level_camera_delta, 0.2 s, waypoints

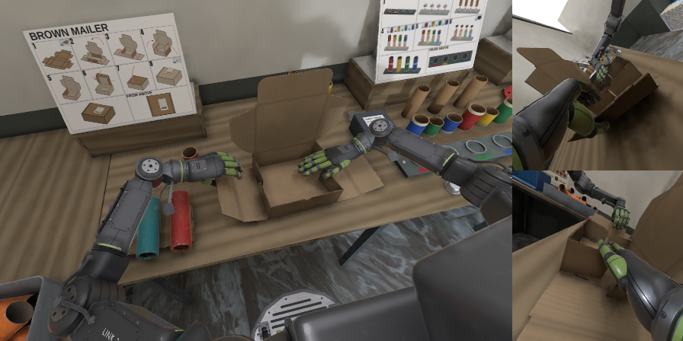R 213 672 442, -33 89 -31, -91 -39 -15, 30, tips 57 104 74, 27 144 97, 4 153 102, -18 144 98, -40 123 86. L -96 596 399, 44 85 27, -86 49 -15, 47, tips 15 -16 124, 21 -77 125, 4 -78 125, -12 -78 122, -28 -80 109. Base. Camera 686, -2 81 59, 100 3 0

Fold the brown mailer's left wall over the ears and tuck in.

R501509497495500498501t499500501i500499501m500500500r500500500l500497503 L531472497495501495497t501497500i500500500m500500500r500500500 B500500500
